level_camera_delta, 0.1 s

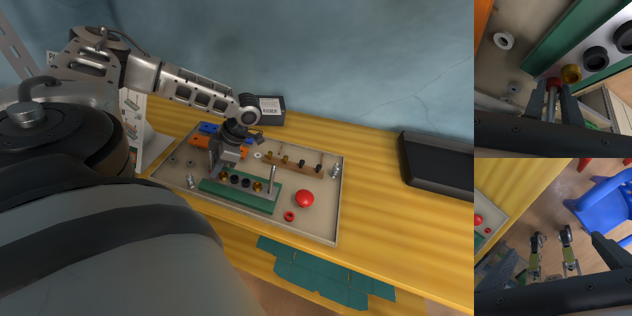R 337 181 58, 0 100 0, 60 0 -80, 110. L -68 456 417, -43 90 -5, 12 0 -99, 22. Base. Head 53 45. Camera 513, 0 70 71, 100 0 0

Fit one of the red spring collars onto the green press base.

R500500500 L500502500500500500512 B500500500
